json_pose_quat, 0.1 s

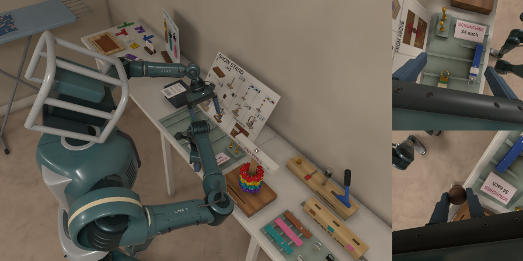R 389 95 904, -2 3 -100, 51 86 2, 32. L 503 307 944, 13 -49 -86, -97 -25 0, 110. Base. Camera 134 -652 1932, 22 65 -72, 95 -32 -1
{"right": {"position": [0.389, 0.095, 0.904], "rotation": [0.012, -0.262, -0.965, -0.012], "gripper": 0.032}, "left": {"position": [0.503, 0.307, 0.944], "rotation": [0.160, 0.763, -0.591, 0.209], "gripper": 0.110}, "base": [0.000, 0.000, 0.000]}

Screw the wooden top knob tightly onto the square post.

{"right": {"position": [0.391, 0.083, 0.933], "rotation": [0.009, -0.241, -0.970, 0.006], "gripper": 0.000}, "left": {"position": [0.520, 0.287, 0.937], "rotation": [0.143, 0.796, -0.551, 0.206], "gripper": 0.070}}
